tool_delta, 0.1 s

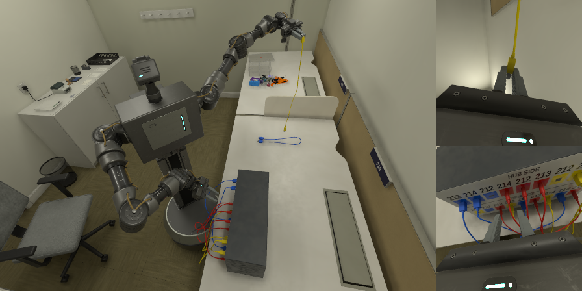R -99 940 559, 71 69 -14, -19 0 -98, 34. L 417 409 1198, 38 17 -91, 92 -20 34, 13. Base. Camera 1127, -6 71 70, 100 9 0

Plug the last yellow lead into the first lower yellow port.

R500500500 L500500500500500500487 B500500500
